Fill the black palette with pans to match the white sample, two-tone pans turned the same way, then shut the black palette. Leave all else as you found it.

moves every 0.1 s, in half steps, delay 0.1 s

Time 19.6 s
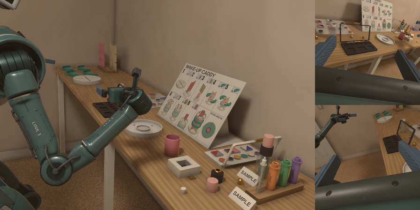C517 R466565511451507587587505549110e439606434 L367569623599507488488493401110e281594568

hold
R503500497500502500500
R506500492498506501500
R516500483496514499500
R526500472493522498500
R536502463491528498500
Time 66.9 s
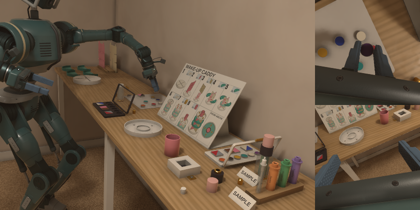C517 R412566503592534520521500402110e320602525 L501599644539592492479500402025e442533711

L401450477500504500500
L401450477e484468519
L400454475
L398458474501502502500
L395464472
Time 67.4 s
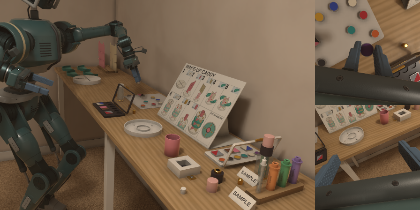C517 R412566503592534520521500402110e320602525 L475586638539592491477500403025e438525716

L395472472501502502500
L395494470501504502500e507480479
L397520472e514490469
L414554480e521510470
L435582489500502500500e525536468
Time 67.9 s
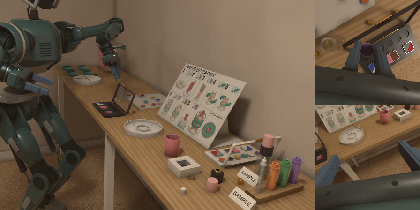C517 R412566503592534520521500402110e320602525 L449588632538592491475501403025e440523710

L454598498e522548475
L468596503500504500500e518552481
L479582506e512546491
L483566507e508538492
L489544507
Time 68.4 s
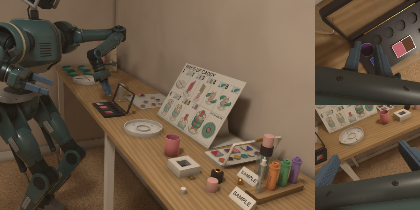C517 R412566503592534520521500402110e320602525 L441610632538592490473500404025e444535705

L495526505
L499512502
hold
L500500500
hold
L500502500
L506510498498500501500
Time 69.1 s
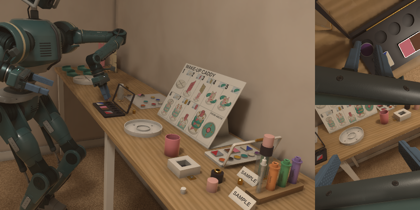C517 R412566503592534520521500402110e320602525 L440614633538592490473501404025e444537705

L510518497499500502500
L508518498
L504514499
L502512499
L502510499
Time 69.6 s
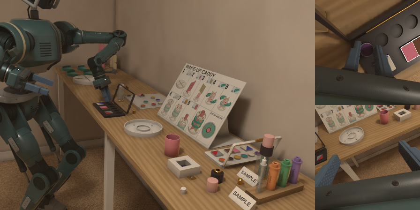C517 R412566503592534520521500402110e320602525 L441618633537592489473500404025e445540705

L500508500
L500506500500500500510
L500502500500500500506
L500502500
hold
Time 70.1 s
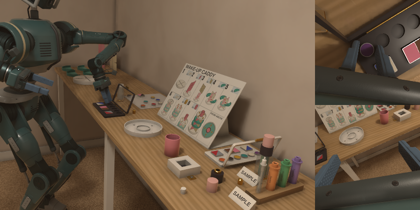C517 R412566503592534520521500402110e320602525 L442619633537592489473500404031e445541705

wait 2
L500492500
L498482499500500500505
L494464493
L491448484e504468491
L500428475e504450482
L512414468500498500500e502442483
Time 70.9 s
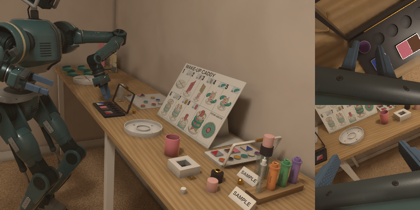C517 R412566503592534520521500402110e320602525 L440610631537592489473499404031e445534703

L532404466e497442488
L547406469501498502500e493448498
L564410483e488456508
L575422502501498502500
L586448528
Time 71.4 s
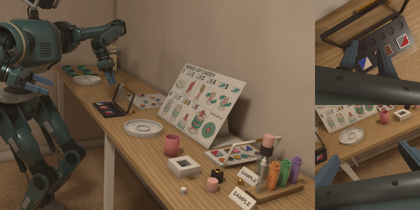C517 R412566503592534520521500402110e320602525 L452587624536593490474500403036e443522704

L592478548500498500500
L596510555
L595534551500498500500
L594550541
L592558535e503526503
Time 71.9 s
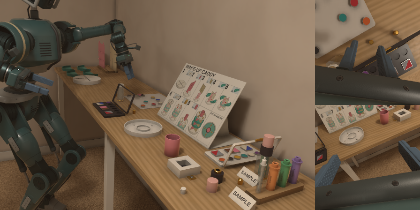C517 R412566503592534520521500402110e320602525 L476586635536593491476499403036e439527714

L590562534502498499500
L590562534
L586562533499498498500
L579558531499498498500
L565550526
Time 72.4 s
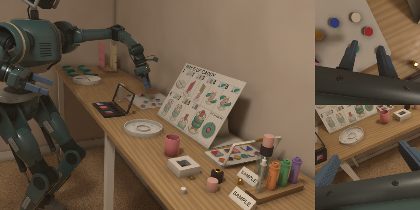C517 R412566503592534520521500402110e320602525 L499602644536593491478500403036e442535711

L551540519
L535526513500498500500
L521516507
L509506502
hold
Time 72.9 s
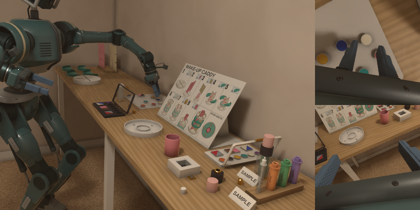C517 R412566503592534520521500402110e320602525 L510610648536593492479500402036e443539708

hold
L500500500
L502504499
L510518497
L520534497
L520540497
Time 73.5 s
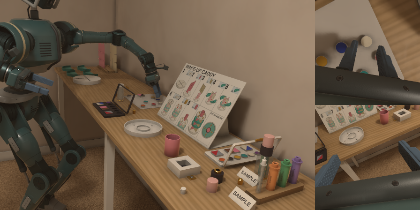C517 R412566503592534520521500402110e320602525 L511612647536593492479500402036e444541706

L514536496
L506526498
L502516499
hold
hold
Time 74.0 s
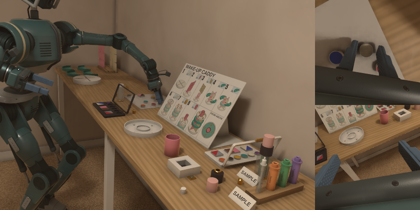C517 R412566503592534520521500402110e320602525 L513619647536593492479500402036e445544704

L500500500500500500485
hold
hold
hold
hold
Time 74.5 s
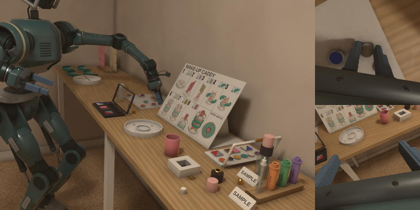C517 R412566503592534520521500402110e320602525 L514619647536593492479500402025e445544704

hold
L500492500
L500480500
L493462498500502500500
Re502500499 L480450495e494468516
L459440486500504500500
L435436482500504500500
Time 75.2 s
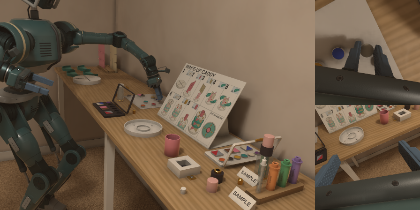C517 R412566503592534520521500402110e321602525 L511611646536593492478500403025e444538707

L419438476500506500500
L410440475
L405440472500506500500
L405440472500506500500
L403444470501506502500e489466511
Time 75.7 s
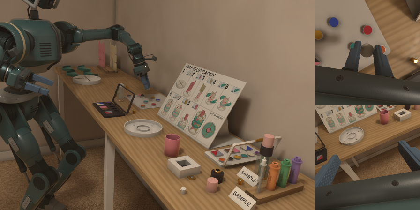C517 R412566503592534520521500402110e321602525 L489595640536593490473500404025e439530715

L403448470501506502500e492464502
L400452467501506502500
L397460466
L397486464501504502500
L401514463500506500500
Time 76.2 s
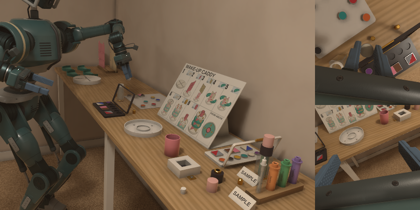C517 R412566503592534520521500402110e320602525 L463582633536593489469500405025e439523713

L419554468500506500500e521508463
L440584477501506502500e524526465
L461600486501506502500e522544467
L475598490500506500500e519552472
L484584494e514550484
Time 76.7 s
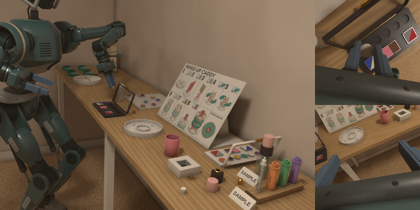C517 R412566503592534520521500402110e321602525 L446600627535593487464501407025e444531704

L491568496498504501500e508540490
L495548497
L498528499500502500500
L500512500
hold
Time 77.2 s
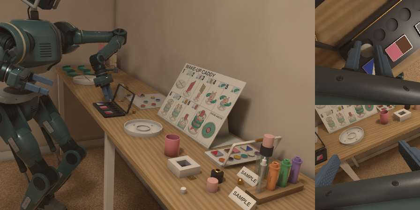C517 R412566503592534520521500402110e321602524 L444614626534593486461500408025e446537702

hold
hold
L506508498
L511518495
L511520495499500502500
L505516497
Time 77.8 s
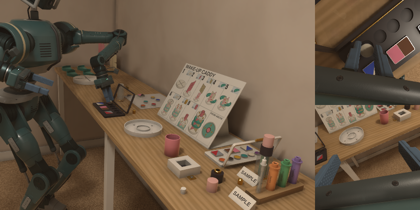C517 R412566503592534520521500402110e321602525 L445616625534593486461500408025e446539701

L502512499
L500510500
L500508500
L500506500500500500510
L500502500500500500506
